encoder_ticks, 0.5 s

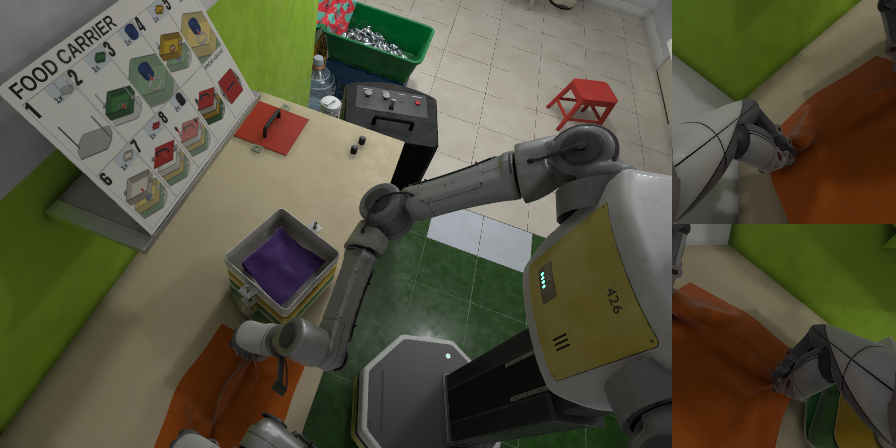R joints 50 12 -76 78 14 -83 99, 649 42 865, 1 0 -100, 96 -29 1, 0, tips 16 39 135, 25 54 135, 7 54 136, -11 52 131. L joints 25 21 -20 84 23 -62 8, 710 243 866, 1 0 -100, -96 29 -1, 0, tips 17 -43 135, 25 -52 135, 7 -54 136, -11 -51 131. Torso joints 861. Base. Camera 559 278 1817, -7 -55 -83, -99 -8 14
2620,2184,1179,2941,2204,1100,3172,0,16,39,135,25,54,135,7,54,136,-11,52,131,2337,2284,1821,3000,2310,1339,2140,0,17,-43,135,25,-52,135,7,-54,136,-11,-51,131,861,0,0,2048

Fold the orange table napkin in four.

2656,2213,1213,3036,2238,1019,3156,0,19,59,128,22,42,132,6,48,133,-11,52,131,2354,2304,1839,3089,2320,1245,2169,0,19,-63,127,23,-44,131,6,-46,132,-11,-51,131,861,0,0,2048
